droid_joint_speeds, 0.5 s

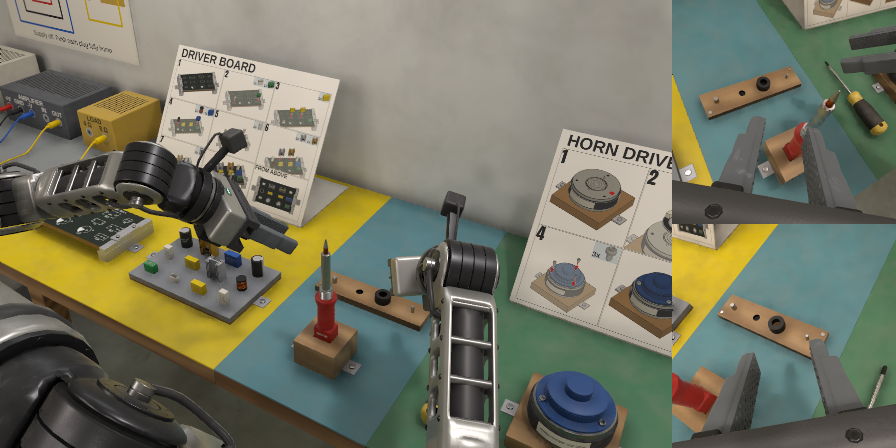R joints 36 37 -25 99 -118 66 -14, 570 -176 158, 57 52 -63, 67 -74 0, 41. L joints 60 26 -62 120 -146 79 46, 476 -12 211, 65 -42 -63, -54 -84 -1, 31. Torso joints 409. Base. Camera -53 -470 691, 69 48 -55, 57 -82 1

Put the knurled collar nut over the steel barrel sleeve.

[0.19, -0.46, -0.31, -0.61, -0.34, -0.20, -0.03, 0.63, -0.14, 0.68, 0.21, 0.06, 0.38, -0.65, -0.40, 0.72, -0.001, 0.000, 0.000, 0.000]
